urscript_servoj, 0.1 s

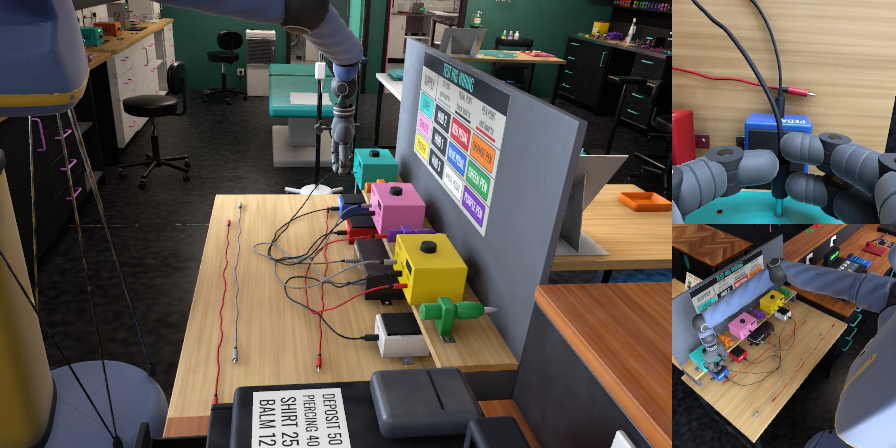R joints 83 14 -107 73 -70 -3 73, 861 -11 939, 2 0 -100, 23 97 0, 3, tips 0 -16 159, 15 7 161, -15 12 161. Torso joints 919. Base. Camera 304 -1469 1501, 32 85 -43, 94 -33 5
servoj([1.4461, 0.2510, -1.8602, 1.2778, -1.2185, -0.0523, 1.2691])
rq_move(251)
set_thumb([0.000, -0.016, 0.159])
set_index([0.015, 0.007, 0.161])
set_middle([-0.015, 0.012, 0.161])
set_torso([0.919])
set_base([0.000, 0.000, 0.0000])

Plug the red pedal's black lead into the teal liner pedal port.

servoj([1.4460, 0.2460, -1.8613, 1.2589, -1.2165, -0.0483, 1.2560])
rq_move(255)
set_thumb([0.000, -0.001, 0.150])
set_index([0.015, -0.006, 0.153])
set_middle([-0.015, 0.000, 0.153])
set_base([0.000, 0.000, 0.0001])
